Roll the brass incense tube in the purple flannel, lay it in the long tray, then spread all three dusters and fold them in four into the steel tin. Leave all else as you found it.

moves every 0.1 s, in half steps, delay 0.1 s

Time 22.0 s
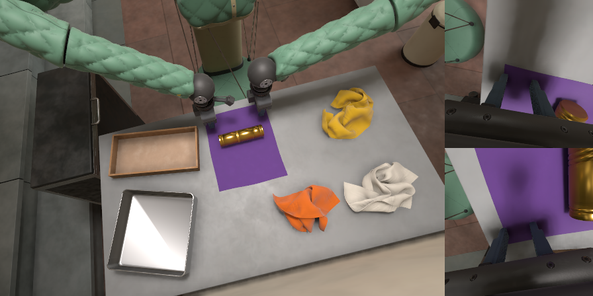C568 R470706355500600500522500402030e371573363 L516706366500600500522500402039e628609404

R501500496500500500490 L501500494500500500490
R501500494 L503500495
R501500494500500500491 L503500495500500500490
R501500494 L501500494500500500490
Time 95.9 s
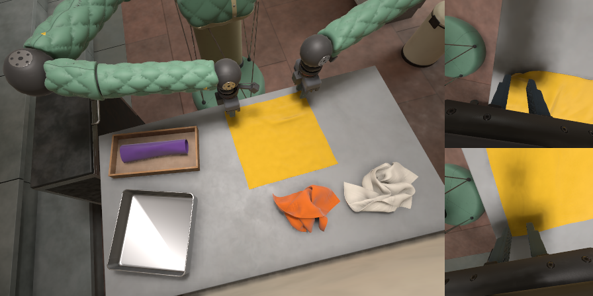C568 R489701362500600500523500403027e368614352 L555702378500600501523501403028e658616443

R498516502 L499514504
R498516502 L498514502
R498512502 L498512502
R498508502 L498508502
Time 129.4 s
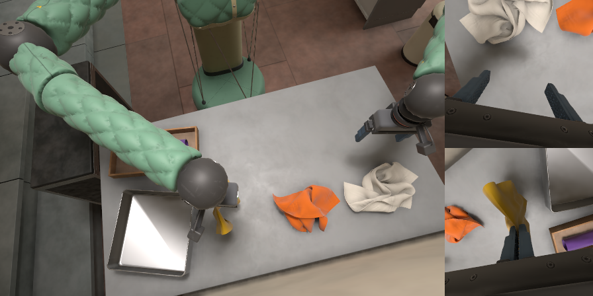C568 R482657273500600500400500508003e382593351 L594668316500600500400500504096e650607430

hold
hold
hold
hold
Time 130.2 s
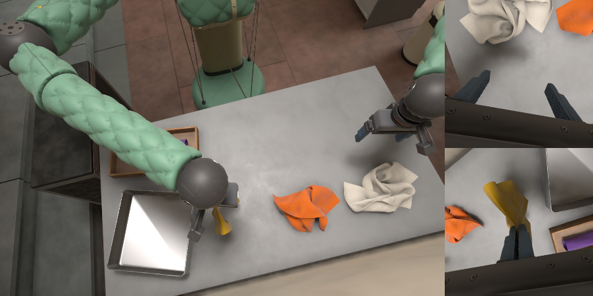C568 R482657273500600500400500508003e382593351 L594668316500600500400500504096e650607430

R496496499
R491500488
R485504474e525516489
R476508460e530520486
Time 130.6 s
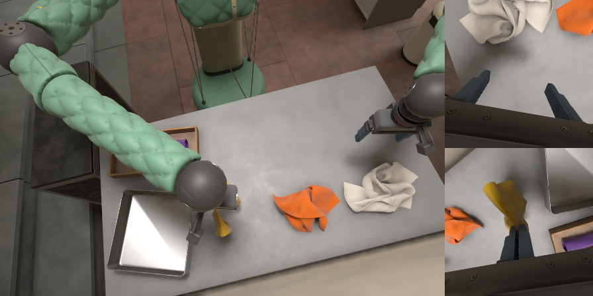C568 R481657271500600500400500508003e382593351 L594668316500600500400500504096e650607430

R472510453e530524486
R465514453e525526487
R462514461
R456514469
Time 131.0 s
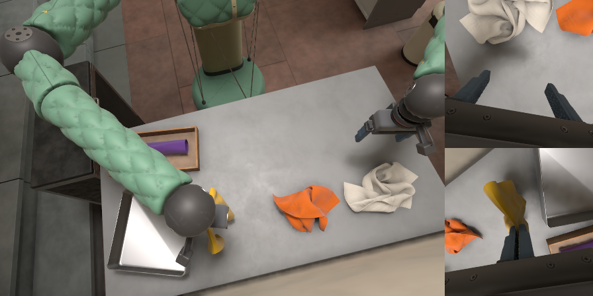C568 R475660261500600501400500508003e384596350 L594668316500600500400500504096e650607430

R454514477
R450516485
R449516490e495522497
R444518493e490518500
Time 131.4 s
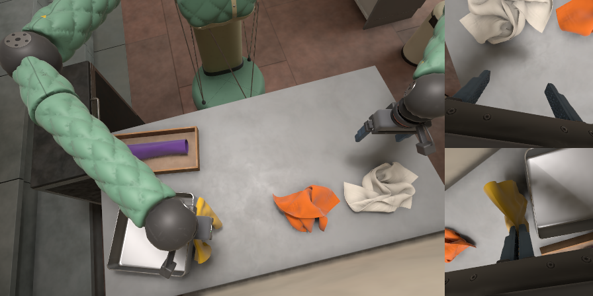C568 R466664256500600500400500507003e381599350 L594668316500600500400500504096e650607430

R446518496
R443520497
R445524498
R449526501498500498500
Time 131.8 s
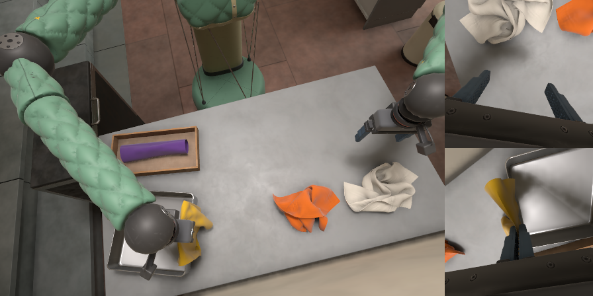C568 R455668255500600500400500508003e373601352 L594668316500600500400500504096e650607430

R450528505499500496500e479524503
R449528507
R451530507501500496500
R456534506499500494500
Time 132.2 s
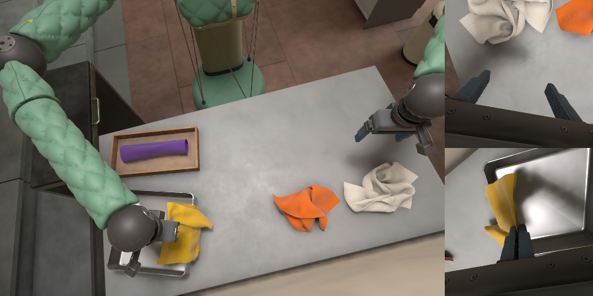C568 R444675255502600500400502507003e365604355 L594667316500600500400500504096e650607430

R458536505499500494500
R458540505499500494500
R462540506500500492500
R462540506500500492500e487530503
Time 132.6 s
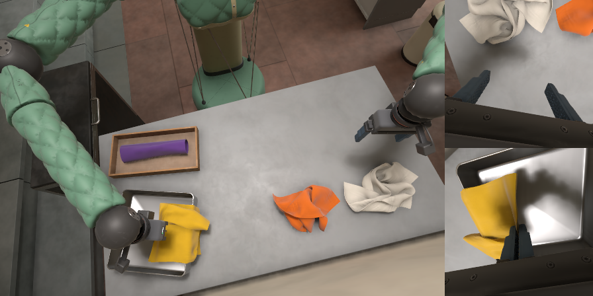C568 R436684256507600500401507507004e357609358 L594668316500600500400500504096e650607430

R464540504500500492500
R464538504498500491500
R464542506498500491500
R462538506500500492500
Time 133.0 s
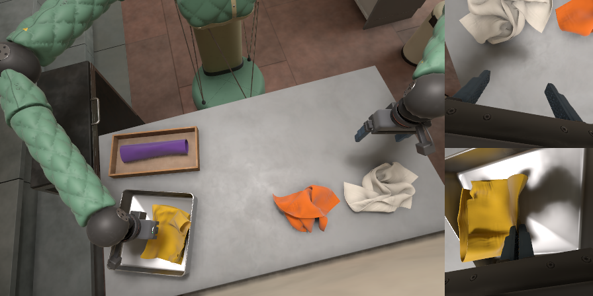C568 R428693257513599499401513507003e350615361 L594668316500600500400500504096e650607430

R462534504500500492500
R462530504500502492500
R464524504499500494500
R474516506499500496500e500514500
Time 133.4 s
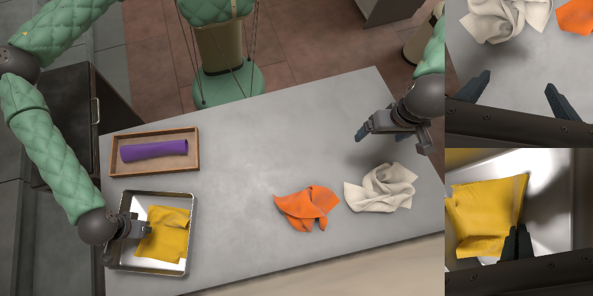C568 R420701257519598499402519508003e344620364 L594668316500600500400500504096e650607430

R481508504
hold
hold
R502496502
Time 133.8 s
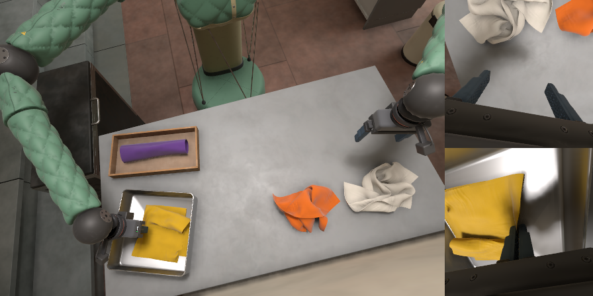C568 R416703257521598499402521507004e342621366 L594667316500600500400500504096e650607430

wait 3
R502496502
R503496503
hold
hold
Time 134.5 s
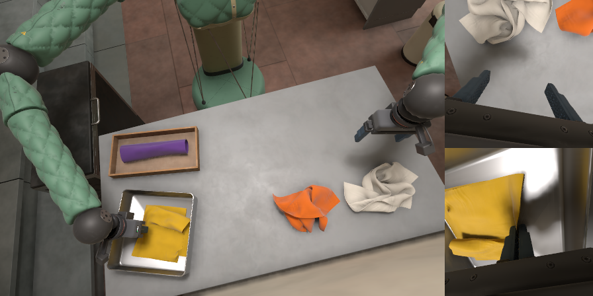C568 R417703257520598499402520508004e342621366 L593667316500600500400500504096e650607430

hold
R500496502500500500522
hold
hold
hold
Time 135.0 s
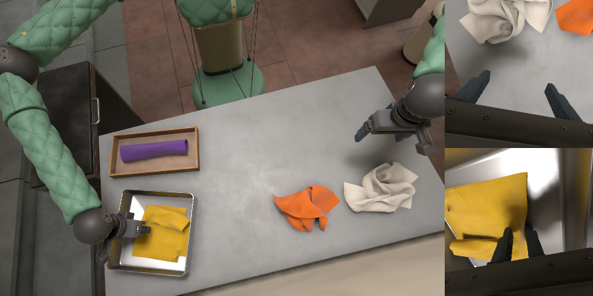C568 R417703257520598499402520508026e342621366 L594668316500600500400500504096e650607430

R495490503500500502500
R485480505500500508500
R481466504500500516509
R485452505501500521500
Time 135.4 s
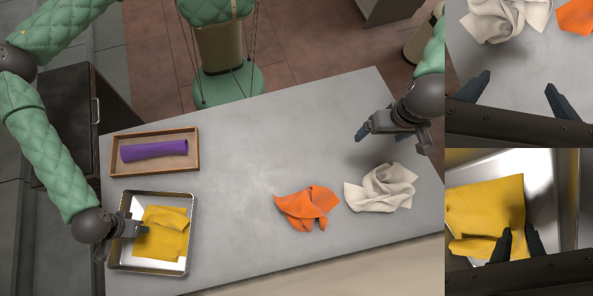C568 R414701258517599499402517508026e341620366 L593668316500600500400500504096e650607430

R498442502502500519520
R512440501502500519500
R522440501501500515508e547470472
R528444504500500508500e543474475
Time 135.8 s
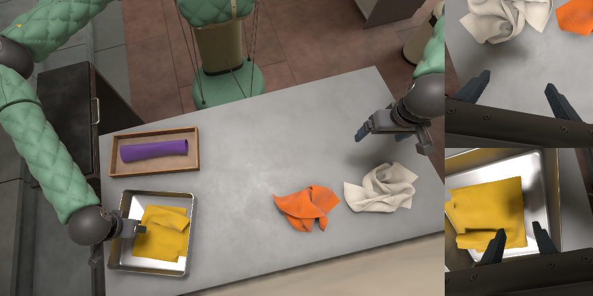C568 R415690257503600500400503508054e345614364 L594667316500600500400500504096e650607430

R532442505499500504508e537476480
R533448508
R536452506500500502505
R535458508
